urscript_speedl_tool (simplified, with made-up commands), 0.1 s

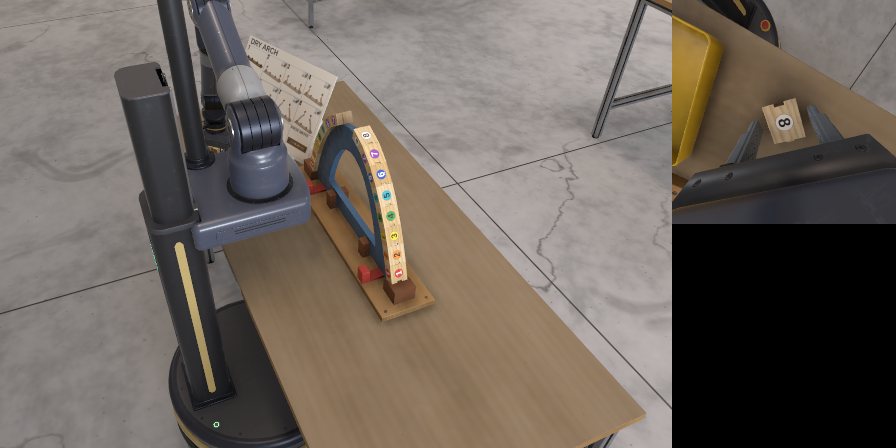R -370 1138 1548, -6 98 -17, -93 1 36, 66. Base. Camera 1170, 0 67 74, 100 -1 0

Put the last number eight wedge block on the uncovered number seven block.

speedl(in_tool([-0.005, 0.000, 0.046, 0.00, 0.00, 0.00]), a=5)
rq_move(102)
set_base([0.000, 0.000, 0.00])
